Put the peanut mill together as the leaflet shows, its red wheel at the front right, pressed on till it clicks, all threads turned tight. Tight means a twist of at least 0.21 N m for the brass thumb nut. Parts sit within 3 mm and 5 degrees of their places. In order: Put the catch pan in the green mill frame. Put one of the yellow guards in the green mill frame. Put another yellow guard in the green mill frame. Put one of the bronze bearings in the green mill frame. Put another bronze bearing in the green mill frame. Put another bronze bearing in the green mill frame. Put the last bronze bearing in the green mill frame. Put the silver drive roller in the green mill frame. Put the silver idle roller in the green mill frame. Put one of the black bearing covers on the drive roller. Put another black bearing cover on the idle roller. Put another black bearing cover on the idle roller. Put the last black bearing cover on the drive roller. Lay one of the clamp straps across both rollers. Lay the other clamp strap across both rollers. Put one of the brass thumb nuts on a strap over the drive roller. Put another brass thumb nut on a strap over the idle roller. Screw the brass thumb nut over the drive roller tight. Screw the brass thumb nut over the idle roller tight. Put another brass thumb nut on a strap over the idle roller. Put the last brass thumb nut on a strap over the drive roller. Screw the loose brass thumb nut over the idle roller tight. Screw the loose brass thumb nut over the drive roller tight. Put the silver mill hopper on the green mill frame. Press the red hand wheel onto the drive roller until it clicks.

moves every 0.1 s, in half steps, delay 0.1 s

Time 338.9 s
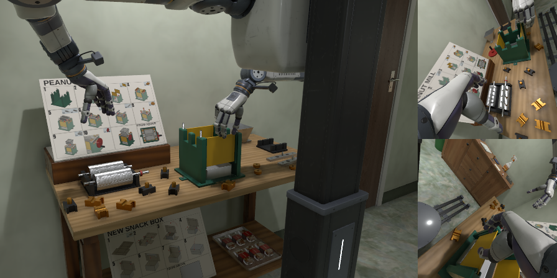C516 R519577526489599509427498432043t515518624i524576625m506575625r490540566l479540559e617526569 L422556493500600500462500408096t515512623i521394624m504394625r487393622l472396602e429476399

R501514493505526502500
R503516492505530502500
R502518490505534502500
R502528486505546502500
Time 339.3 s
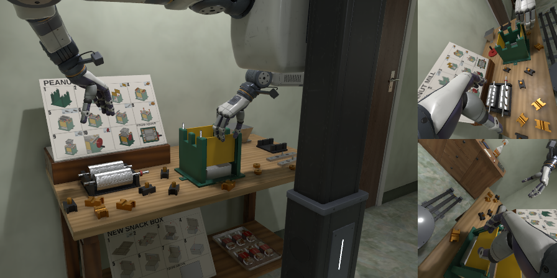C516 R520580525490599514414499449043t515518624i524576625m506575625r490540566l479540559e620532563 L421556493500600500462500408096t515512623i521394624m504394625r487393622l472396602e429476399

R503538481508558503500
R501548478510568502500
R501554478512570501500
R500566476511570500500e495566373
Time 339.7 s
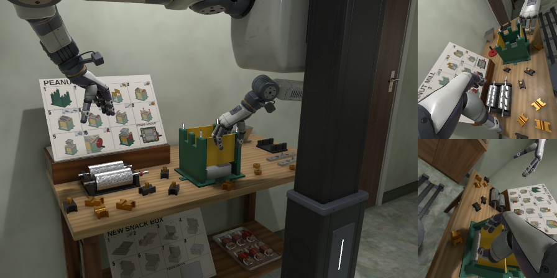C516 R520588522496598521401499484043t515518624i524576625m506575625r490540566l479540559e623542549 L422556493500600500462500408096t515512623i521394624m504394625r487393622l472396602e429476399

R497574475511570500500e484556373
R496582476512566497500
R495580478509560496500
R496566482507548497500
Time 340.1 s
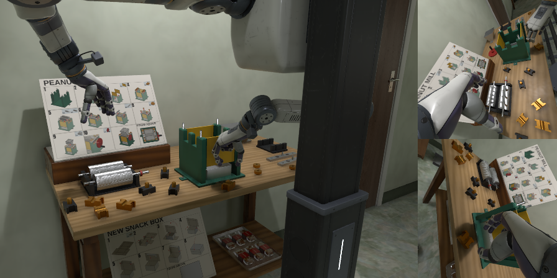C516 R520602518508596527405500530043t515518624i524576625m506575625r490540566l479540559e621553524 L421556493500600500462500408096t515512623i521394624m504394625r487393622l472396602e429476399

R498546486505534498500
R499524492504518498500
R499510498
hold
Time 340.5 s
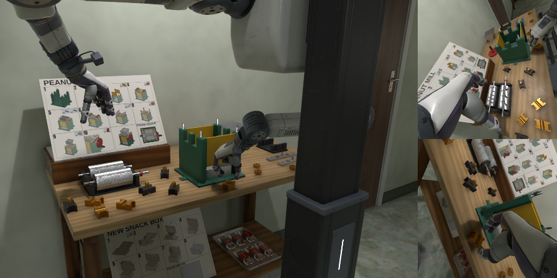C516 R520610515515595527413500549043t515518624i524576625m506575625r490540566l479540559e615557510 L421556493500600500462500408096t515512623i521394624m504394625r487393622l472396602e429476399

hold
hold
R499516503
R499534503
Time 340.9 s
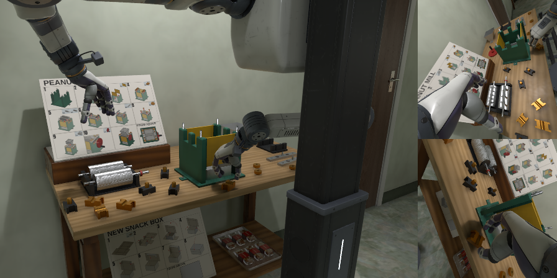C516 R520611515515595527413500549043t515518624i524576625m506575625r490540566l479540559e615557510 L421556493500600500462500408096t515512623i521394624m504394625r487393622l472396602e429476399

R499544503
R501540502
R500526500
R500510500
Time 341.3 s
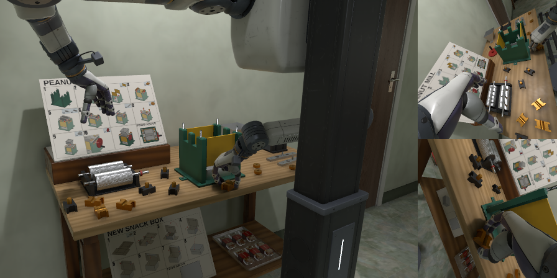C516 R520618516515595527413500549043t515518624i524576625m506575625r490540566l479540559e615557510 L421556493500600500462500408096t515512623i521394624m504394625r487393622l472396602e429476399

hold
Rt500505500i500496500m500495500
hold
Rt500505500
Rt500504500i500496500m500495500
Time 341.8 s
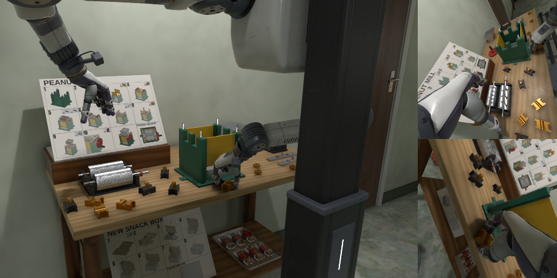C516 R520619516515595527413500549036t515521624i524573625m506572625r490540566l479540559e614557510 L421556493500600500462500408096t515512623i521394624m504394625r487393622l472396602e429476399

Rt500504500i500496500
Rt500504500i500496500m500495500
Rt500501500i500496500m500495500
Rt500499500i500496500m501500500
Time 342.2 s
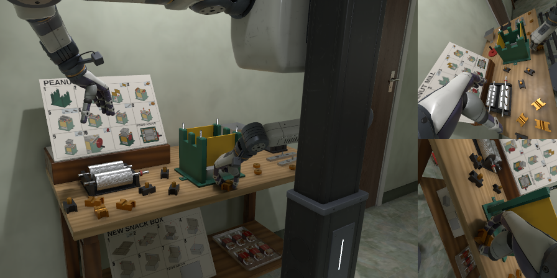C516 R520619516515595527413500549028t515525625i523568625m506567626r490540566l479540559e614557510 L421556493500600500462500408096t515512623i521394624m504394625r487393622l472396602e429476399

Ri500495500m500501500
Ri500495500
Rt500501500i500499500m500499500
Rt501511498i500496499m500495499r500500499l500500499
Rt502521494i499491497m500490496r500500497l500500497
